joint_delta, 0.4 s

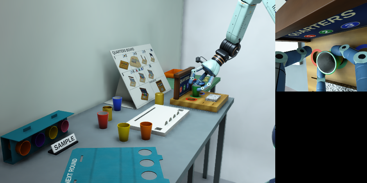R joints 40 21 125 78 51 35, 405 -140 84, 53 45 -72, -56 -46 -69, 43, tips 0 -28 147, 26 15 147, -26 15 147. Torso joints 209. Base. Camera 129 1127 398, 40 -88 -26, -91 -42 1

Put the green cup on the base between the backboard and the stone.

R495511502515494484485t500500500i490498497m510499497 B500500500
